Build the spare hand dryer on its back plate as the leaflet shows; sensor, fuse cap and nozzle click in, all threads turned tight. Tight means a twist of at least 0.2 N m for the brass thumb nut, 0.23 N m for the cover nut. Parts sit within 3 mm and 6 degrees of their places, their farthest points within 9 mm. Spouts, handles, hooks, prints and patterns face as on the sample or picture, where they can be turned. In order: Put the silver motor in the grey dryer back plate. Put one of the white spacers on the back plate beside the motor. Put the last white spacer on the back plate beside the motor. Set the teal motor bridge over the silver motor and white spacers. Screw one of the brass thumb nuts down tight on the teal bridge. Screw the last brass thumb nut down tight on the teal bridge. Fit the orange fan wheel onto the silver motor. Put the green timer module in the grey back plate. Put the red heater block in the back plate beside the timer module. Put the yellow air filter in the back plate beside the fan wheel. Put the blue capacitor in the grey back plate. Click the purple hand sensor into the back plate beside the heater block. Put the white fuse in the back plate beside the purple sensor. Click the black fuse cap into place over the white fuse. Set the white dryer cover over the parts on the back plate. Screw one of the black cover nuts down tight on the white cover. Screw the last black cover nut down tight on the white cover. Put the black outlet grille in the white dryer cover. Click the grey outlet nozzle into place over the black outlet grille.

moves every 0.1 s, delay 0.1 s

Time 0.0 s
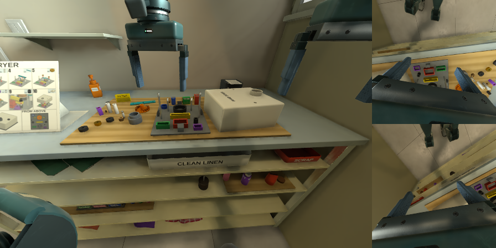C532 R561522306500600500404500529110e597483242 L484526332500600499404500528110e422486294 E517532

hold
R500498500 L500498500
R500494500e500494500 L500494500e500494500
R500488500e500487500 L500488500e500487500
R500482500e500481500 L500482500e500481500
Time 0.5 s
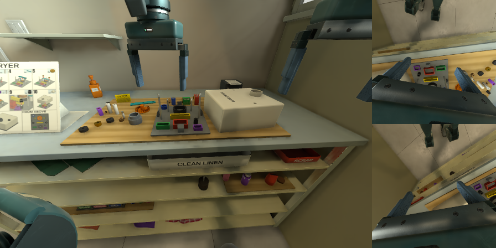C532 R561521306500600500404500529110e597483242 L484525332500600499404500528110e422486294 E517532

R500478500e500479500 L500477500e500479500
R500473500e499478501 L500472500e501477500
R500475500e499478501 L500475500e501478500
R500478500e500479500 L500479500e500479500
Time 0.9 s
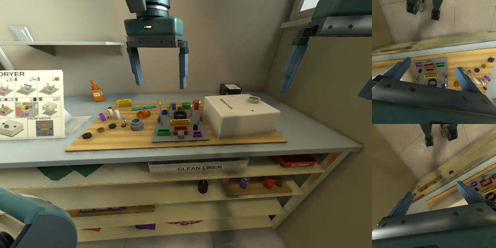C532 R561520306500600500404500529110e597484242 L483524332500600500404500528110e422487294 E517532

R500480500e500479500 L500480500e500479500
R500479500e500479500 L500479500e500479500
R500479500e500479500 L500479500e500479500
R500478500e500479500 L500479500e500479500
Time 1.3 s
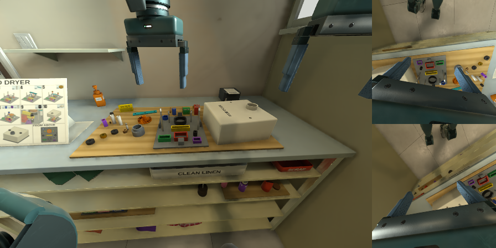C532 R561520306500600500404500529110e597484242 L483524332500600499404500528110e422487293 E517532

R500480500e500479500 L500480500e500479500
R500479500e500479500 L500479500e500479500
R500479500e500479500 L500479500e500479500
R500480500e500479500 L500480500e500479500
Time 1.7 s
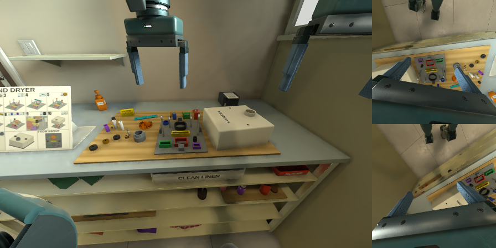C532 R561520306500600500404500529110e596483242 L483524332500600500404500528110e422486293 E517532

R500480500e500479500 L500480500e500479500
R500479500e500479500 L500479500e500479500
R500479500e500479500 L500479500e500479500
R500482500e501479500 L500482500e499480500
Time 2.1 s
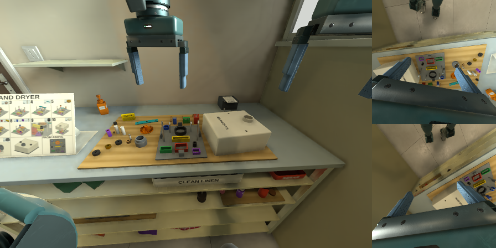C532 R561520306500600500404500529110e596483242 L483524332500600499404500528110e422486293 E517532

R500487500e502481499 L500487500e498481501
R500493500e502489499 L500493500e498489501
hold
hold
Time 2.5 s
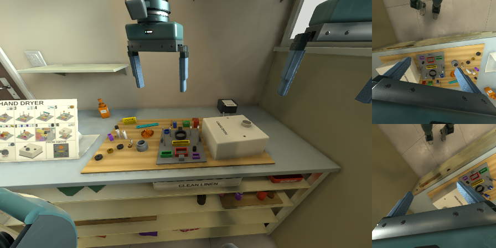C532 R561522306500600500404500529110e597483242 L484526332500600500404500528110e421487294 E517532

hold
hold
E503501
E518508
E540517
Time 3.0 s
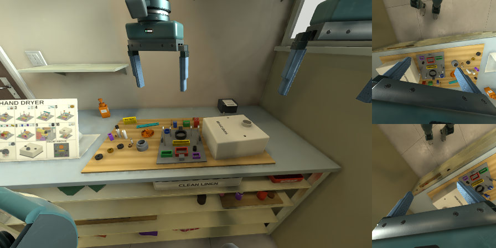C533 R563521305500600500405500530110e597483241 L485526332500600500405500530110e423486295 E518533

E554524
E548521
hold
hold
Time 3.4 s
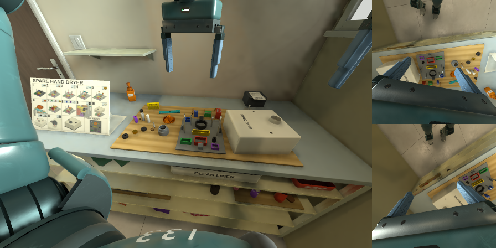C537 R575520293500600500412500547110e598481224 L504524334500600500412500547110e436485309 E528537

hold
hold
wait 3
B504500495
B516499483
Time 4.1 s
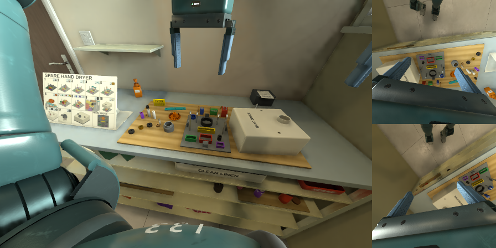C538 R577520291500600500413500550110e598481221 L507524334500600500413500549110e439484311 E530538

B531498466
B545496450
B554495439
B559494434
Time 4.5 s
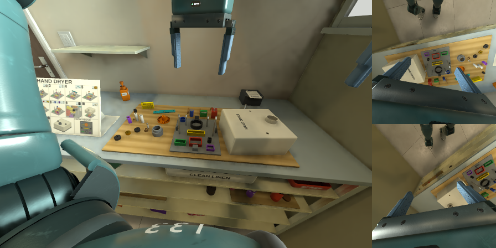C538 R577519291500600500413500550110e599481221 L507524334500600500413500549110e442484315 E530538

B559494435
B554495440
B544496450
B532497463
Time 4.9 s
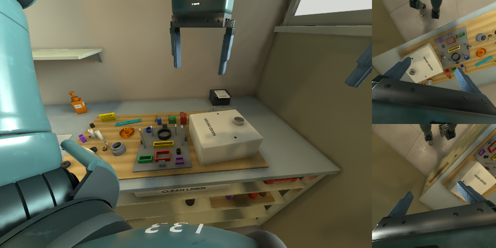C538 R577520291499600500413500550110e598481220 L507524334500600499413500549110e440484313 E530538

B516498481
hold
hold
hold
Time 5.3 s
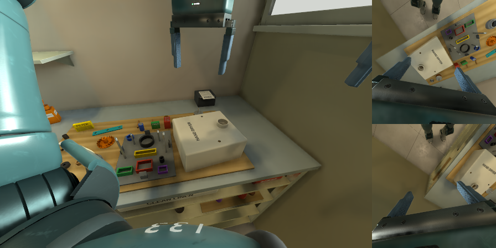C538 R577520291499600500413500550110e597481221 L507524334499600499413500549110e438484310 E530538

hold
hold
hold
hold
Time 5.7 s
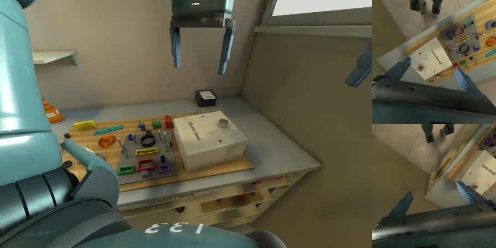C538 R577520291500600500413500550110e597481221 L507524334500600500413500549110e438484310 E530538

E502501
E517507
E538516
E551521
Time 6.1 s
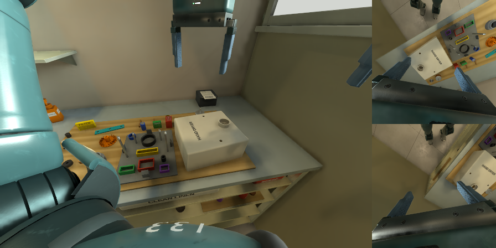C539 R579519288500600500415500552110e597481218 L511523334500600500415500552110e441484313 E532539

E543518
hold
hold
hold
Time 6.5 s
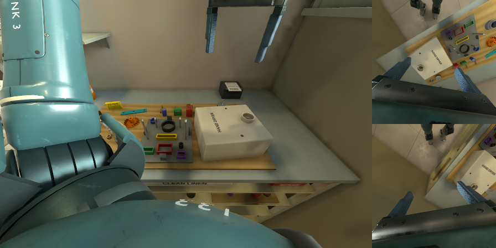C543 R588518275500600500425500566110e594479203 L528522331500600500425500566110e455483322 E542543

hold
hold
hold
L502501505499496501472
L504503510499491501500
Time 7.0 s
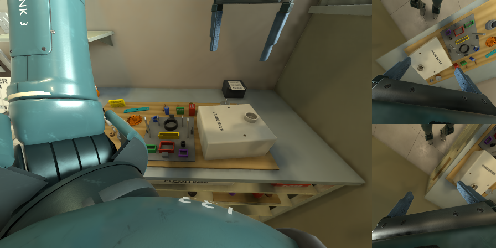C543 R588518275500600500425500566110e593479202 L528522331500600499425500566110e456483323 E542543

L507508516498486501500
L508512519497482502500e512509511
L508515520497481502500e513511512
L508516520497481502500
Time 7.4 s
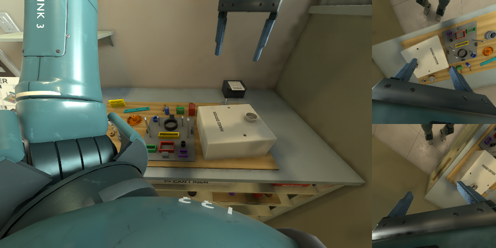C543 R588518275500600500425500566110e593479202 L531526338498600496412500548082e460485325 E542543

L508517519497481501500
L508517519497481501500
L507517520497481501500
L508516519497481500500
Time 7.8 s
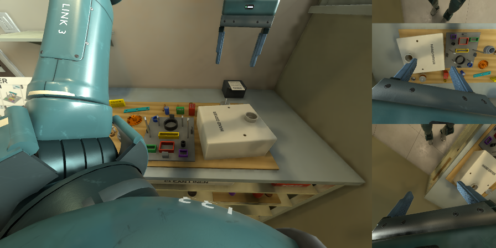C543 R588518275500600500425500566110e593479202 L535533348498599490402499518082e466489329 E542543

L508517519497481500500e508514512
L508517518497481500500
L507517519496481500500
L507516519496481499500e506516511
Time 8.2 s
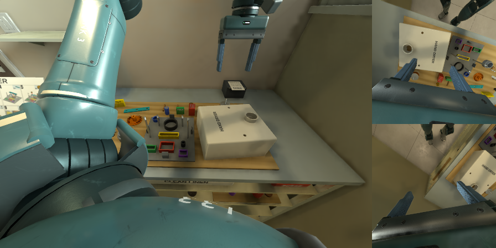C543 R588518275500600500425500566110e593479202 L538541356501599484401499490082e470495334 E542543

L508516519497481499500e505517511
L508517519497481499500e506514509
L508517519497482499500e505513507
L507517519497482498500e504516509
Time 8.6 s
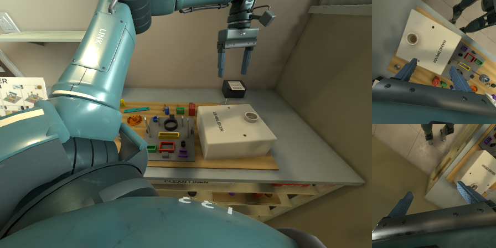C543 R588518275500600500425500566110e593479202 L541548364507598481407499463082e472501338 E542543

L507517519497481498500e503516508
L507517519497481498500
L508516518497481498500
L508516518498481498500
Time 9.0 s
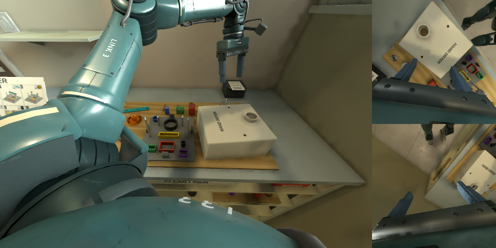C543 R588518275500600500425500566110e593479202 L544554371515597479419500441082e474506340 E542543

L508517519498481497500e502516508
L508517519498481497500
L507517519498481497500
L508516519498481497500
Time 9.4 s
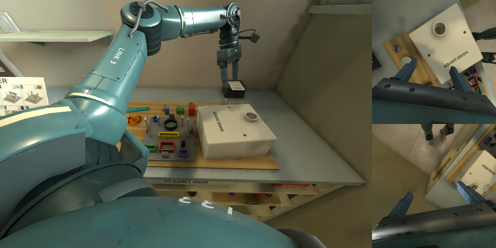C543 R588518275500600500425500566110e593479202 L548562380525595482441500419082e475513343 E542543

L508517519498481497500
L508517519499481497500
L507517519499481497500
L507517519499481496500
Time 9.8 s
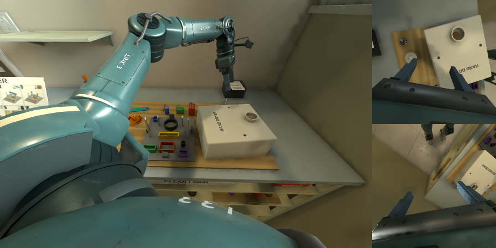C543 R588518275500600500425500566110e593479202 L551569388533594488466500406082e476518345 E542543

L508517519499481496500
L508516519500481496500
L508516518500481497500
L507517519500481497500
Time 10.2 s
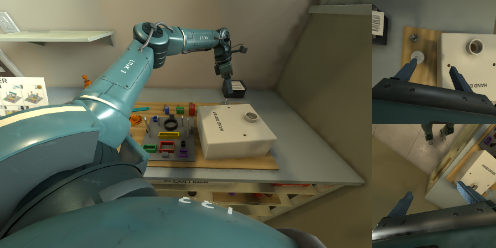C543 R588518275500600500425500566110e593479202 L554576396540592497494500400082e478522346 E542543

L507517519500481496500
L508517518501481496500
L508517518501481496500
L508517518501482497500
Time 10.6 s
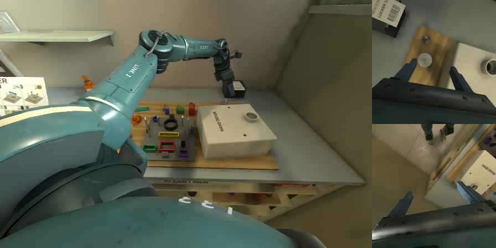C543 R588518275500600500425500566110e593479202 L557583404544589510522500402082e480525346 E542543

L507517517501483497500e506514501
L506516515501484497500e504514501
L504513512501487497500
L503510508501491498500
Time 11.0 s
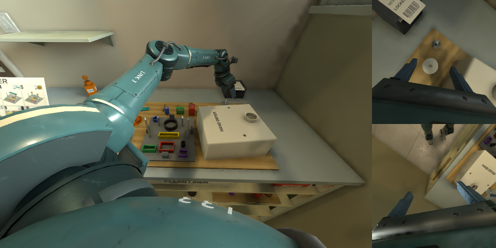C543 R588518275500600500425500566110e594479202 L559590410544587521543500410082e482531346 E542543

L502508504501494499500
L501508501
L500505500500499500500
hold
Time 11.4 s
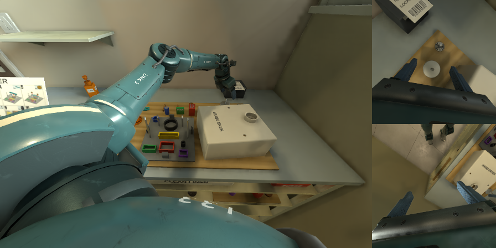C543 R588518275500600500425500566110e593479202 L560593411544587524548500413082e483532346 E542543

hold
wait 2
L499507499
L498517498
L498528498
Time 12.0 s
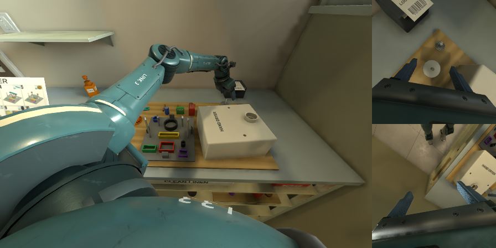C543 R588518275500600500425500566110e593479202 L560595411544587524548500413082e483532347 E542543

L500532499
L501529500
L500522500
L500515500
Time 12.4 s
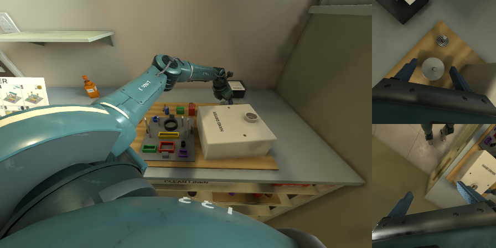C543 R588518275500600500425500566110e593479202 L559607411544587524548500413082e484539347 E542543

L500511500500500500469
L500506500
L500503500
L500501500
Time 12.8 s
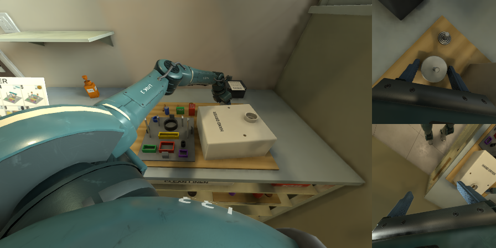C543 R588518275500600500425500566110e593479202 L559611411544587524548500413060e485542347 E542543

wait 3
L500500500500500500492
hold
hold
L500488500
L500474500
L500456500
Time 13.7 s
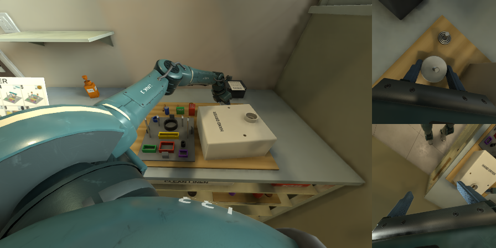C543 R588518275500600500425500566110e593479202 L559609410544587524548500412059e484539347 E542543

L498446498
L490444496
L481450492
L468462487e454474502
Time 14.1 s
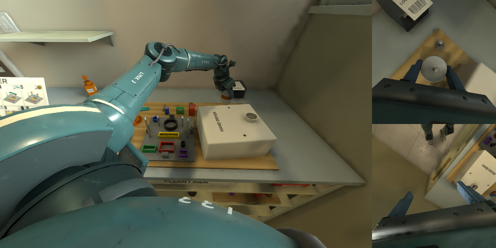C543 R588518275499600500425500566110e593479202 L557588409543587524549500413059e475526347 E542543

L459472481e443484502
L453483479
L452490477e439498495
L451495477500500500500e440506492
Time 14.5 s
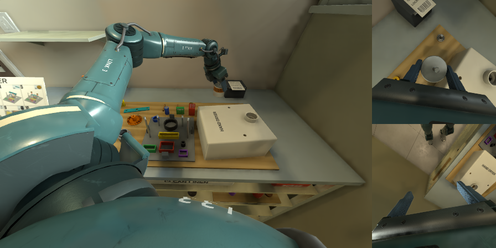C543 R588518275499600500425500566110e593479202 L539578401544587524549500413059e451521346 E542543

L450497477
L449498477
L449499476e445524482
L449499477e449527479
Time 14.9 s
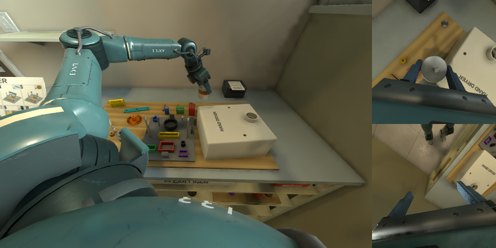C543 R588518275499600500425500566110e593479202 L519577391544587524549500413059e427527340 E542543

L449500478
L450502477
L450506477
L452514478500500501500
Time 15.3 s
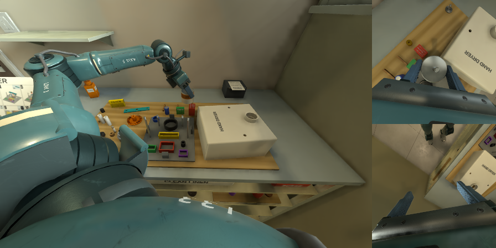C543 R588518275499600500425500566110e593479202 L498578381544587524548499413059e408540328 E542543

L457523481
L468533486
L480538491500500500500e486519478
L490533495e493512487
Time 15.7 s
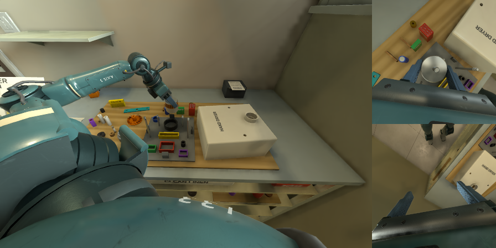C543 R588518275500600500425500566110e594479202 L483587374544587524548500413059e399550318 E542543

L496524498e497506494
L499514500e500500499
L500509500e499496500
L500503500e501498501
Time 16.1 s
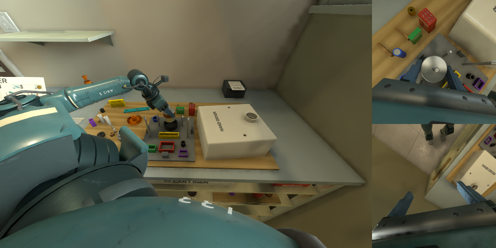C543 R588518275500600500425500566110e593479202 L481598373544587524548500413059e397553314 E542543

L500501499
hold
hold
hold
